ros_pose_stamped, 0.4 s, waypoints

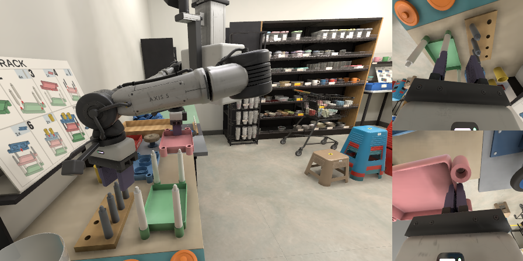R 282 58 1001, 0 0 -100, -59 -81 0, 3. L 627 314 1036, 0 0 -100, 47 -88 0, 42. Base. Camera 711 714 1280, -60 -73 -33, -76 65 -4
right_pose: {position: {x: 0.2818, y: 0.0580, z: 1.0008}, orientation: {x: 0.951, y: -0.309, z: 0.003, w: 0.000}}
right_gripper: {position: 0.0025}
left_pose: {position: {x: 0.6269, y: 0.3143, z: 1.0359}, orientation: {x: 0.970, y: 0.243, z: -0.001, w: 0.000}}
left_gripper: {position: 0.0419}
base: {forward: 0.0000, left: 0.0000, turn_left: 0.000}

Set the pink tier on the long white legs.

right_pose: {position: {x: 0.3157, y: 0.1153, z: 1.0527}, orientation: {x: 0.948, y: -0.317, z: 0.001, w: -0.003}}
right_gripper: {position: 0.0000}
left_pose: {position: {x: 0.6698, y: 0.2867, z: 0.9965}, orientation: {x: 0.970, y: 0.243, z: 0.000, w: 0.001}}
base: {forward: 0.0001, left: -0.0001, turn_left: 0.000}
